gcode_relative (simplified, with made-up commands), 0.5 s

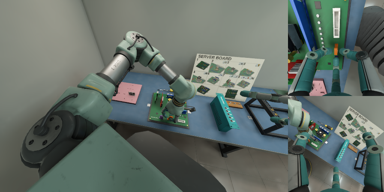R 456 -132 372, 60 54 -60, 60 -79 -11, 142, tips 0 -82 147, 71 41 147, -71 41 147. L 418 108 52, -3 8 -100, -56 -82 -5, 22, tips 0 19 146, 17 -9 147, -17 -9 146. Base. Head 38 48. Camera 88 47 577, 52 41 -75, 61 -79 0

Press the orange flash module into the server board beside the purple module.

T1 G91 G1 X0.1 Y-0.3 Z-0.1
T2 G91 G1 X2.3 Y-2.8 Z1.2 A7.6 B4.5 C0.8 S22.2
